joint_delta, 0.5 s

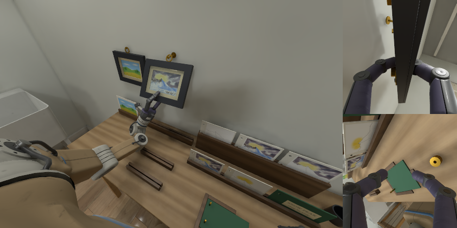R joints 41 75 -66 139 -36 -19 -95, 297 -206 92, 34 58 -75, -57 -50 -65, 40, tips 0 -28 146, 0 28 147. L joints 26 22 -23 50 56 77 -122, 492 353 299, 43 -35 83, -88 2 47, 5, tips 0 12 144, 0 -9 143. Torso joints 528. Base. Head 31 39. Camera 92 45 588, 66 40 -63, 52 -85 0

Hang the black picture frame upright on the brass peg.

R500500500500500500500501t500500500i500500500 L553498472409457489486495t500472483i500539470 B500500500
